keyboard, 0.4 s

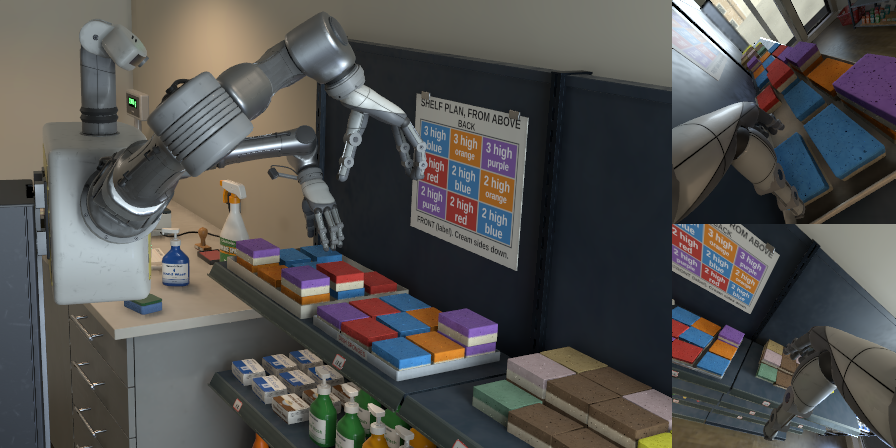R 75 316 1584, 0 100 0, 95 0 30, 104, tips 9 -10 133, 25 112 135, 7 113 135, -11 113 131. L -27 662 2423, 7 100 3, -44 0 90, 104, tips 9 12 133, 24 -114 134, 7 -115 134, -12 -115 130. Base. Camera 733, 1 25 97, 100 -3 0

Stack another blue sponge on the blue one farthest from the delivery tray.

L> f35 q1 x3 thumb 0 -7 2 index 0 7 1 middle 0 3 0 ring 0 7 1
